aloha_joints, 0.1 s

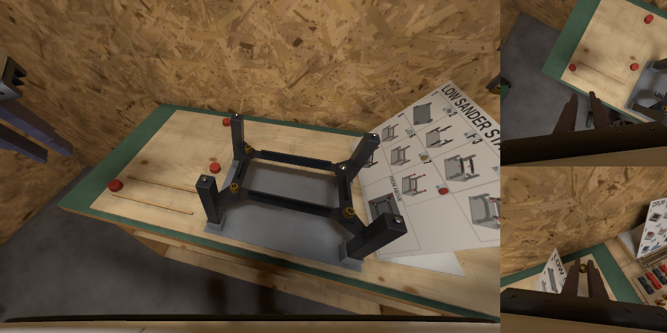R joints 131 71 -116 94 -114 84 64, 547 -561 312, 48 -47 -74, -70 -71 -1, 16. L joints 131 75 -98 125 -76 104 71, 366 338 285, 23 8 -97, 36 -93 1, 27. Torso joints 354. Base. Head 0 50. Camera 147 0 504, 64 0 -77, 0 -100 0
[2.284, 1.306, -1.706, 2.180, -1.331, 1.824, 1.245, 0.21, 2.289, 1.241, -2.022, 1.638, -1.995, 1.460, 1.116, 0.13, 0.354, 0.000, 0.000, 0.000, 0.001, 0.874]

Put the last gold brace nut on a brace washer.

[2.285, 1.305, -1.705, 2.179, -1.331, 1.824, 1.245, 0.21, 2.304, 1.184, -1.986, 1.766, -1.970, 1.602, 1.283, 0.07, 0.354, 0.000, 0.000, 0.000, 0.001, 0.873]
